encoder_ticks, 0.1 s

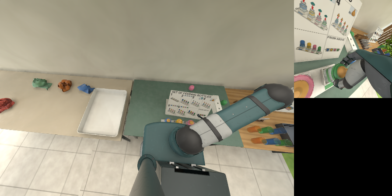R joints 59 62 127 -37 -6, 259 -315 133, -14 11 -98, 57 -81 -17, 51, tips 14 14 124, 24 80 125, 7 80 125. Torso joints 924. Base. Camera 4 178 1037, 46 4 -88, 9 -100 0
2725,2754,3496,1631,1983,51,14,14,124,24,80,125,7,80,125,924,0,0,2048

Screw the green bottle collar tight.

2753,2773,3513,1575,2285,36,15,16,124,24,79,125,7,79,125,924,0,0,2048
